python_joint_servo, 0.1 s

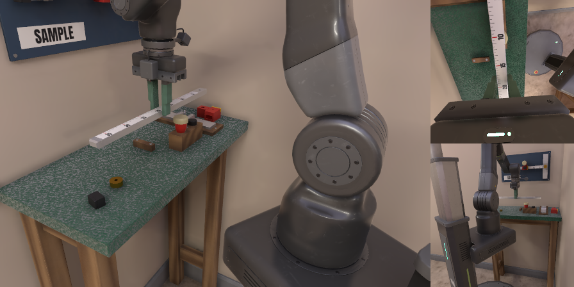R joints -26 24 100 0 56 86, 447 116 984, -1 0 -100, -87 -49 1, 21. Torso joints 457. Base. Camera -177 396 1241, 73 -51 -45, -55 -83 5
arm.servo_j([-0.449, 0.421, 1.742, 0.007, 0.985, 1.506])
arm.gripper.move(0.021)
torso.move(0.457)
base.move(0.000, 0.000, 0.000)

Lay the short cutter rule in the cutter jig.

arm.servo_j([-0.405, 0.534, 1.636, 0.004, 0.975, 1.466])
arm.gripper.move(0.000)
